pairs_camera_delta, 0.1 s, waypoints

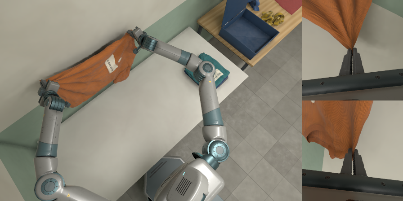R -142 -446 1243, -54 -49 68, -41 -55 -73, 5. L -587 -97 1030, -59 -45 67, -48 86 16, 4. Base. Camera 2425, -1 -35 -94

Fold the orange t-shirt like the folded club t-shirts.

R: position x=+0 y=+0 z=+0 rotation rx=+0.0 ry=+0.0 rz=+0.0 grip=+2 | L: position x=+1 y=+0 z=+0 rotation rx=+0.1 ry=+0.0 rz=+0.0 grip=-3 | base forward=+0 left=+0 turn_left=+0.0
